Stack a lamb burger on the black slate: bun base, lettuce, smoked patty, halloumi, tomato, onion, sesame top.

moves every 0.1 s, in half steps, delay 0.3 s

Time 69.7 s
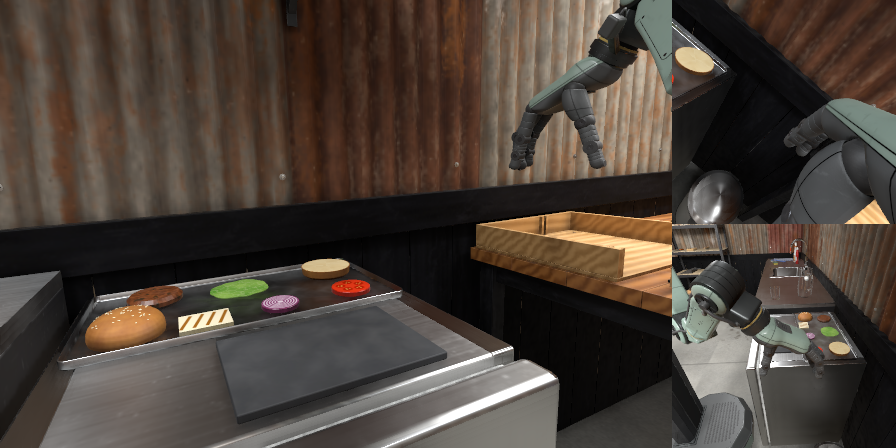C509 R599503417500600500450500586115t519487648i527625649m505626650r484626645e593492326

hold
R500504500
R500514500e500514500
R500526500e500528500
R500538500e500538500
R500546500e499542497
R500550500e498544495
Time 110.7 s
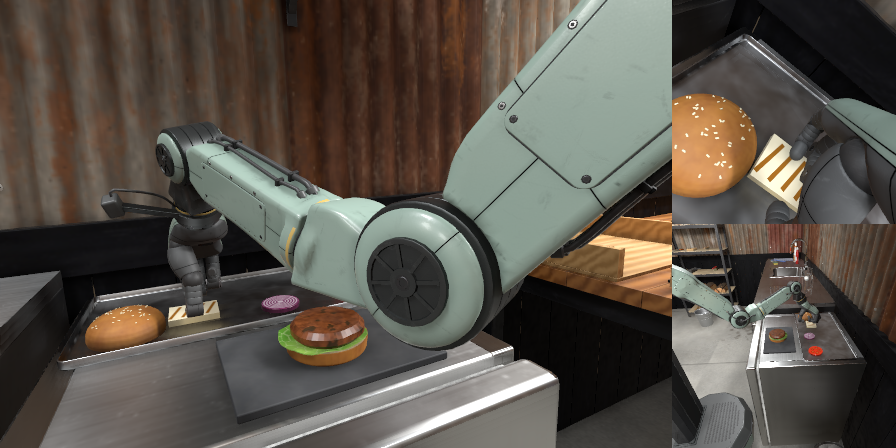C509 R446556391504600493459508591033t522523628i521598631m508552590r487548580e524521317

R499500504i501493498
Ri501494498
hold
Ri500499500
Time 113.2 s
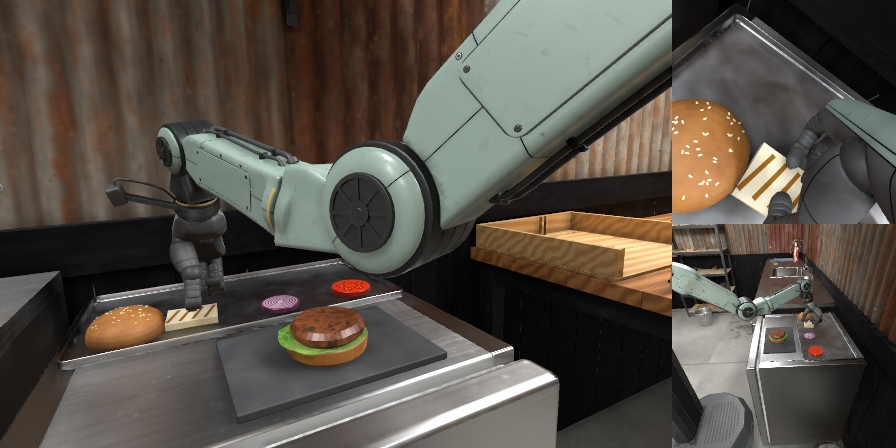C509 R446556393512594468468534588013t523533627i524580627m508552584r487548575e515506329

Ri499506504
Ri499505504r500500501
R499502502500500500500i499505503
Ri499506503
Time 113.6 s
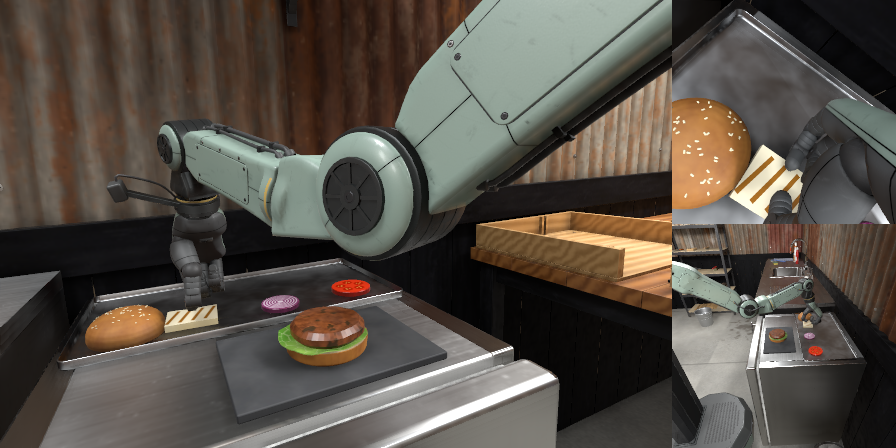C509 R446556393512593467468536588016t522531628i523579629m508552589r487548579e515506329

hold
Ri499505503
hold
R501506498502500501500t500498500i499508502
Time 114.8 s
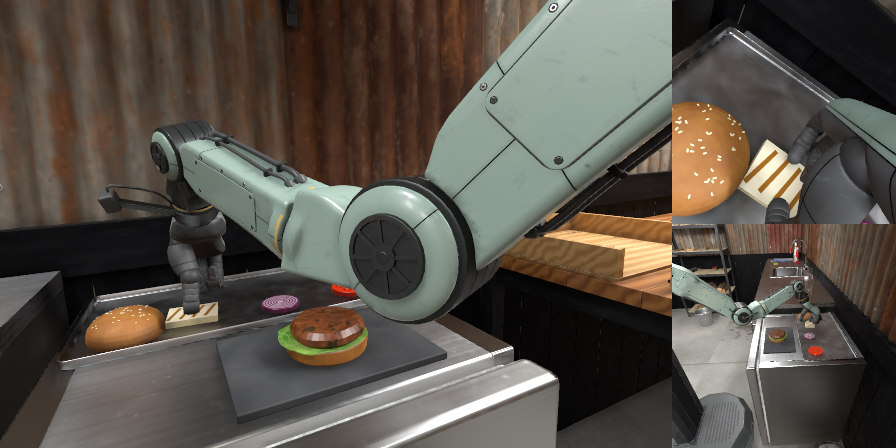C509 R446556393503599490468511594030t522523630i521593632m508553589r487548580e522520318

R501520498510500502500i500501501
R503520499508500501500t500503498i501494499
R503518499504500501500t500505499i501490499
R501516498502500501500i501490499
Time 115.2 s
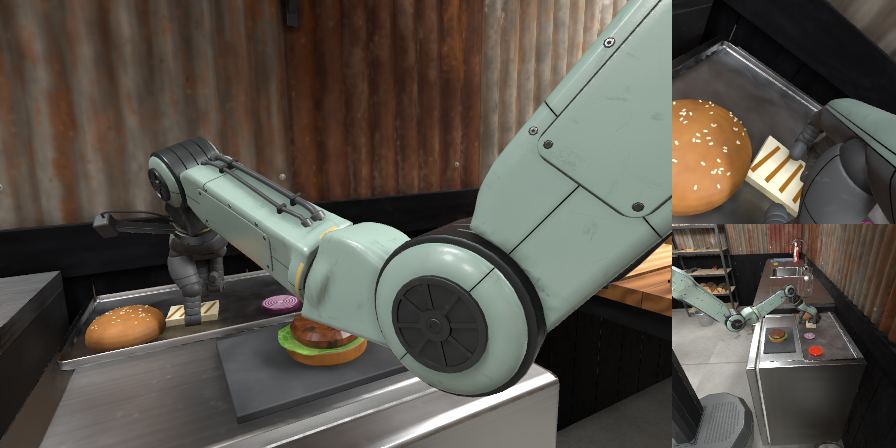C509 R445558393498600505468494595034t522522630i521596632m508553589r487548580e526525312

Ri500498500
hold
hold
Rt500499499i500497500
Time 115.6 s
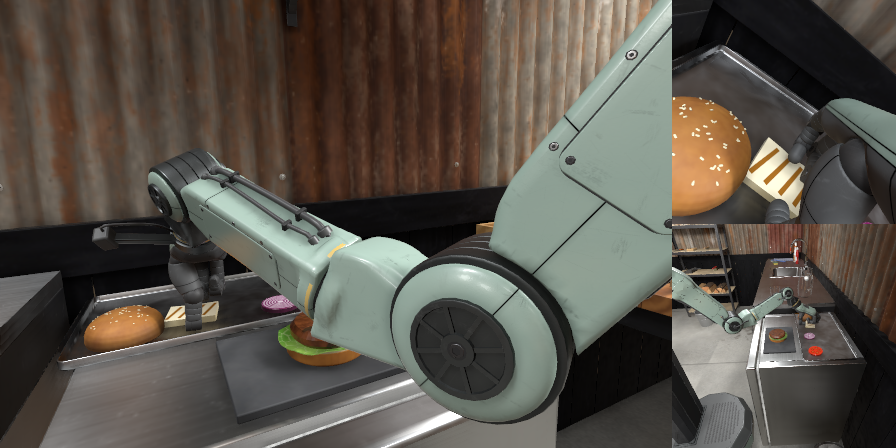C509 R445558394496599511469489594027t522525629i522589630m508553589r487548580e528526310

Rt501502499i501493500m500500498r500500498
Rt501505498i501490499m500500496r500500496
Rt501507499i501490499
R501510498495500496500m500500496r500500496
Rt501507499i501493499m500500496r500500497
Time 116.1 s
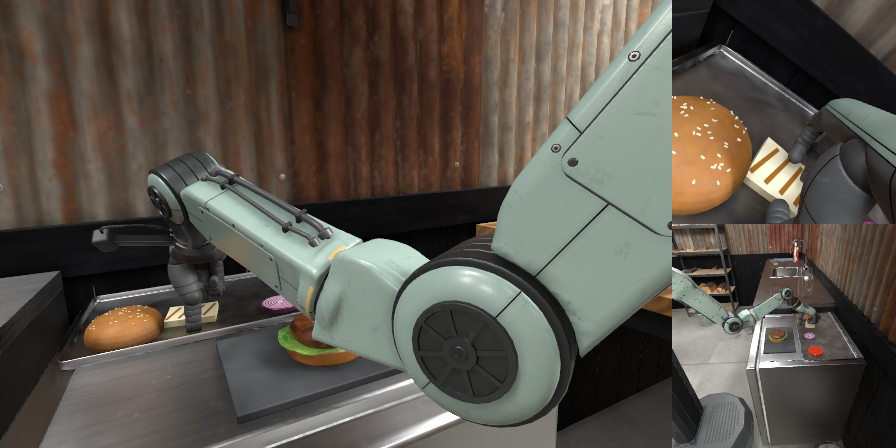C509 R445558393496599510469489594025t522526628i522588629m508553587r487548578e528526310

R503508499494500498500i501493499m500500496r500500497
R503508499494500498500t501507498m500500496r500501497
Ri501494500m500500496r500501497
Rt501507499r500501497
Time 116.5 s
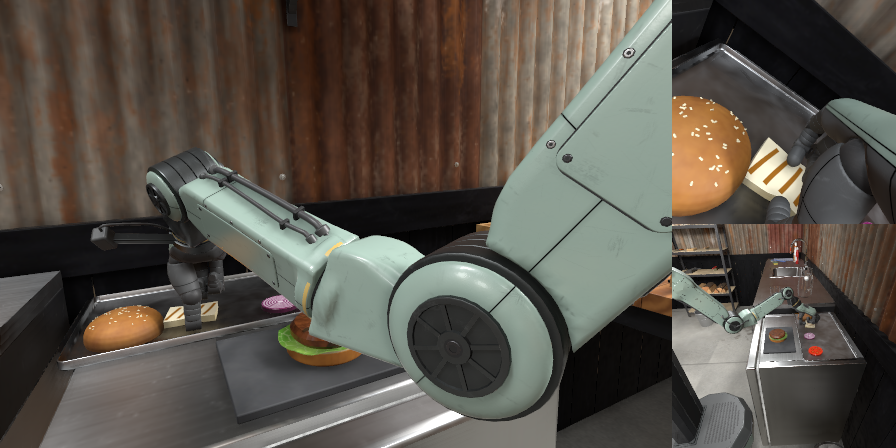C509 R446558393497600508469491595021t522528628i523583628m508553582r487548573e527526311

Ri501494500m500500497r500501497
R501510498t500507498i500493499m500501497
Rt500507498i500494500r500502498
R500508500494498498500
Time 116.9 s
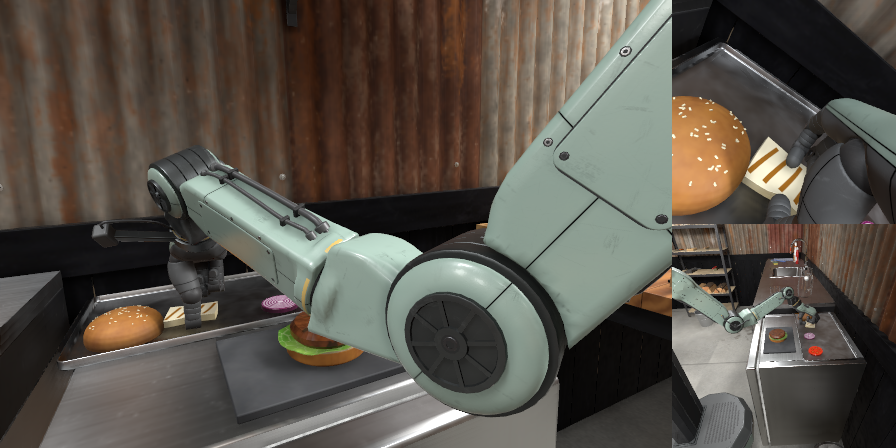C509 R446558393497600508469492595018t523530628i523581628m508553578r487550569e527525311

R501506498481498493500t501507498
R501504496472500490500i501495500
R502504494472500490500
R503504493476500491500t500504500i500497501
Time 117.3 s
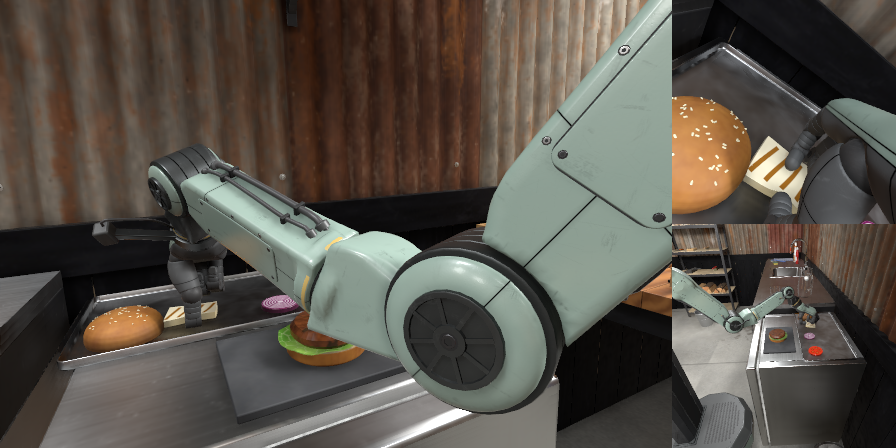C509 R446558393499600502468497595014t522533628i524578628m508554576r487552567e526524313

R503502493478500492500t500502500i500499501
R504504495480500490500m500500501r500500501
R503506497i500500501m500499503r500499503
R501508496494498498500t500501500m500499505r500498504
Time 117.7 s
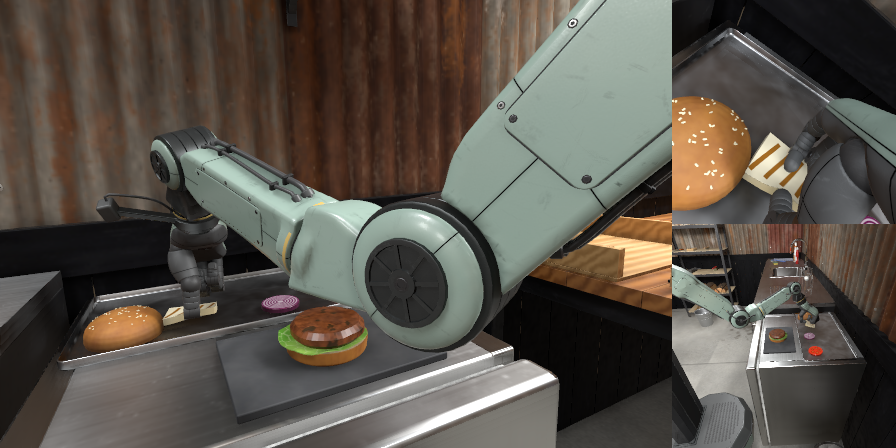C509 R446557391504599485469516594012t522534628i524576629m508554576r487552567e521518320

Rm500499505r500498504
Rm500500505r500499504
Rt500497500i499505502m500500507r500499507
Ri499506502m500500507r500499507
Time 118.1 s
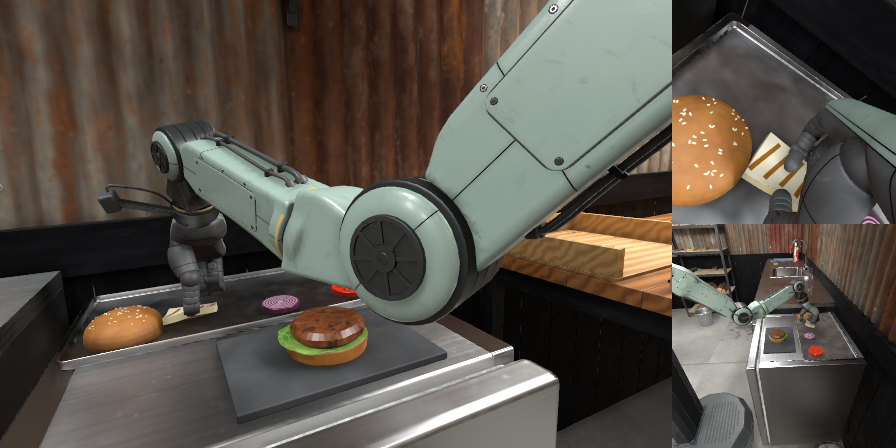C509 R446556391506598481469520593010t523535629i524576629m508553580r487550571e520516321

R504508495i499507503m500500506
R511508487i499507503m500500502
R514510486497498497500m500500501
Ri499505503
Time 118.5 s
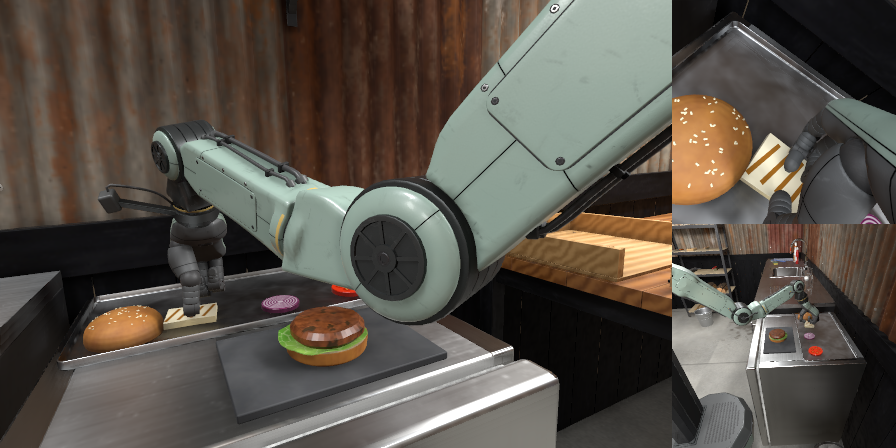C509 R447556390506598481469520593014t523533629i524578629m508553589r487548579e520516321

hold
R499502502500500500500i499503503
hold
R500504500i499502502
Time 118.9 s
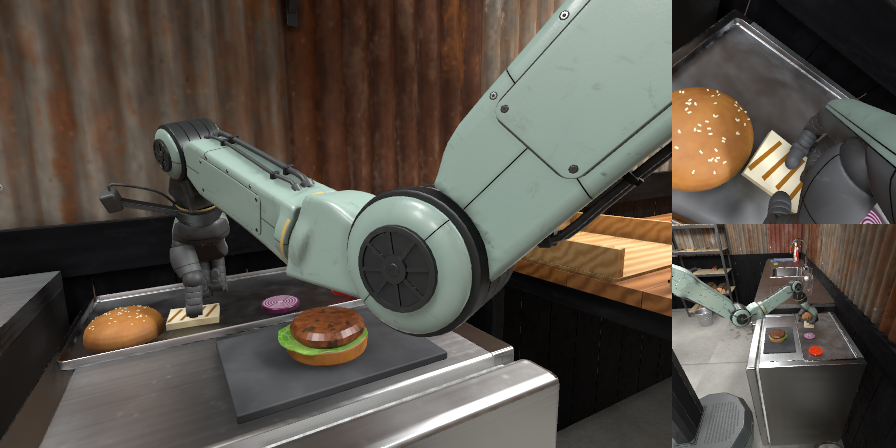C509 R448556389507598481468521592016t522532629i523582630m508553589r487548579e521517320

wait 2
R512506485498496499500i499501501
R524506470498492499500
R532506461499488497500
R533506457499484497500
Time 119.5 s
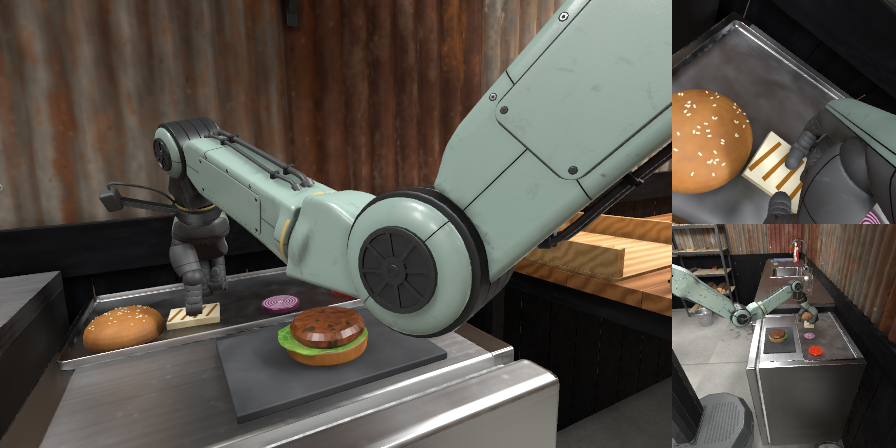C509 R448555389506598481468520593016t522532629i523582631m508553590r487548579e522518319

R529508462498488499500i500500501
R523506472i500499500
R509496486499500497500
R499486497499502497500t500498500i500502500
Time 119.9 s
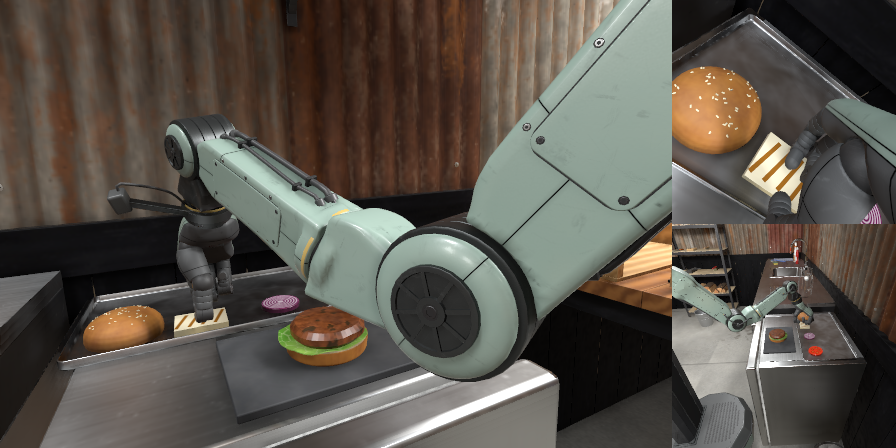C509 R455556381508598483459519589016t522532629i523582631m508553590r487548579e528525314

R495482502500502500500t500495500i499505499
R497486507504502501500t499491501i499508499
R497490507504500501500t498490505i498509504
R497490509504500501500t497489510i498510510
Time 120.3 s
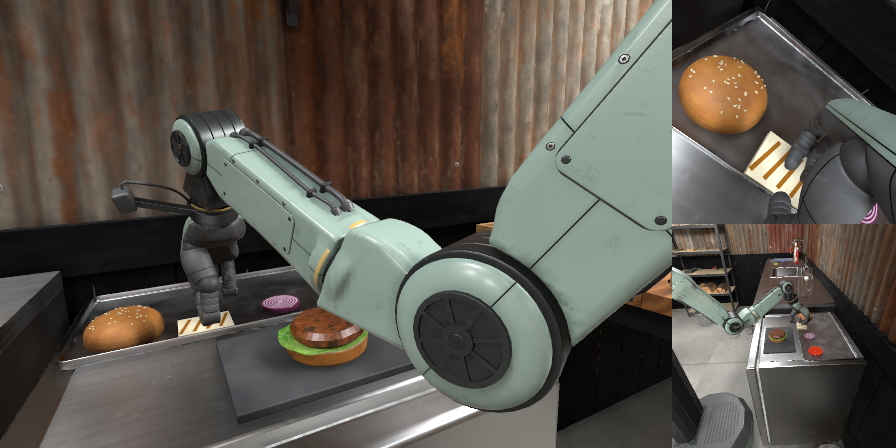C509 R456554379508598483460519589017t522531629i523583631m508553590r487548579e528525313

R497486509504500501500t496490515i498508514
R497480507504500501500t499491514i499509514
R498480506t502490509i500506508
R499486502502500501500t502492504i500508504
